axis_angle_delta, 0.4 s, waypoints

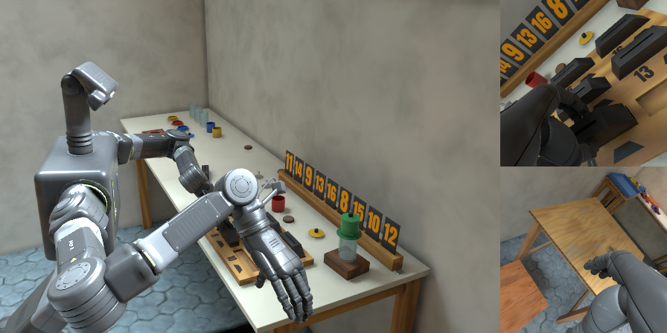R 425 -505 290, 1 1 -100, 57 -82 0, 96, tips 15 -12 123, 21 106 124, 4 106 125, -13 107 122, -28 104 102. L 413 144 60, 0 1 -100, -98 -21 -1, 27, tips 16 -25 124, 24 -67 125, 7 -67 126, -10 -43 56, -22 -42 51. Base. Camera 237 -1158 850, 18 90 -40, 98 -19 -1

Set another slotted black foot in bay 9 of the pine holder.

right position: 0.0 0.0 0.0; thumb: 0.0 0.0 0.0; middle: 0.0 0.0 0.0; ring: 0.0 0.0 0.0
left position: 0.0 0.0 -0.8; rotation: -0.89 -0.40 -0.22 0.9; gripper: 1.2; thumb: 0.1 -1.7 -0.5; index: -0.1 0.8 -0.2; middle: -0.1 0.9 -0.3; ring: 0.0 0.0 0.0; little: 0.0 0.0 0.0
base: 0.0 0.0 0.0
